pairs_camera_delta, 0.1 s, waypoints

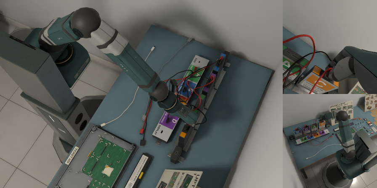R 198 118 1334, 17 43 88, 81 45 -38, 0, tips 9 39 124, 16 55 126, 7 45 63. Base. Camera 1431, -7 -44 -89

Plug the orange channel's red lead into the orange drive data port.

position x=-2 y=+2 z=+2 rotation rx=+0.1 ry=-0.2 rz=+0.2 grip=+1 thumb thumb_x=+6 thumb_y=+7 thumb_z=-2 index index_x=+1 index_y=-8 index_z=-3 middle middle_x=+0 middle_y=-1 middle_z=+2 | base forward=+0 left=+0 turn_left=+0.0
